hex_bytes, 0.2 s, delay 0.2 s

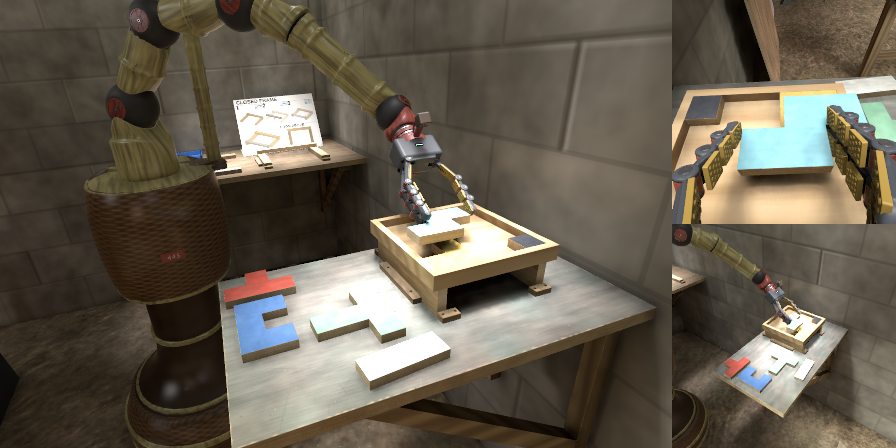R 192 270 658, 25 56 -79, -95 -1 -30, 88. Camera 411, -2 40 92, 100 6 0

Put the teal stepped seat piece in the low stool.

8106778D2800800800688
